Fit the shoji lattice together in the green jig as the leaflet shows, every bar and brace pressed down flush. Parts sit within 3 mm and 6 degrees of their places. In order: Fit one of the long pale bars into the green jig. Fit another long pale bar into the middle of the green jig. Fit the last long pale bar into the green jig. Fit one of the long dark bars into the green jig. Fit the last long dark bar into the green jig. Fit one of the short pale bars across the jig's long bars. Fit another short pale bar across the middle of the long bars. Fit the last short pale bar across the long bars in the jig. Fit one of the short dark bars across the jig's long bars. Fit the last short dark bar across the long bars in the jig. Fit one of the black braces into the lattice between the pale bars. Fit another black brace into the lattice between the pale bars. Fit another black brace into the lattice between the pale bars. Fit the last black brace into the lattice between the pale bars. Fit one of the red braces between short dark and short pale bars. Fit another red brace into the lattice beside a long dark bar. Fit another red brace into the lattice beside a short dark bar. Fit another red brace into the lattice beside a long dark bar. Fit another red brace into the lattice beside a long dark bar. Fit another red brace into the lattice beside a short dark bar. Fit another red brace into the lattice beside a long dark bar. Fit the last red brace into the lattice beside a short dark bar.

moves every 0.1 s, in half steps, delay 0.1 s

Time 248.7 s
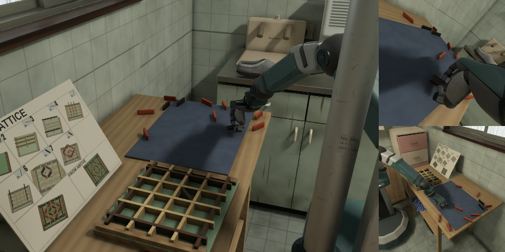C527 R543651558487599501480497598007t518531606i518562608m506544565e585554460

R491452488500498500500
R473460461500494500500
R455478431500488500500
R444492415500486500500
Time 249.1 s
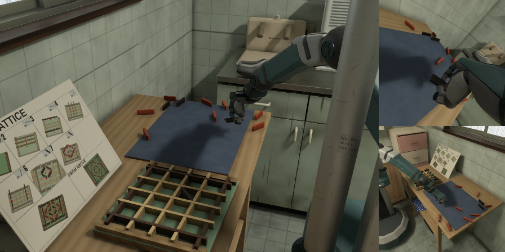C527 R539643553487599501477496597007t518531606i518562608m506544565e584546453

R440498412500484500500
R440500412500484500500
R440500412498484499500
R438500411497484500500
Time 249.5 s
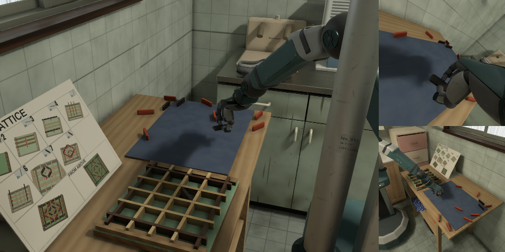C527 R526642534487599500466496594007t518531606i518562608m506544565e580539445

R438500411497484500500
R442500409500482500500
R446500404500482500500
R454500400499484502500
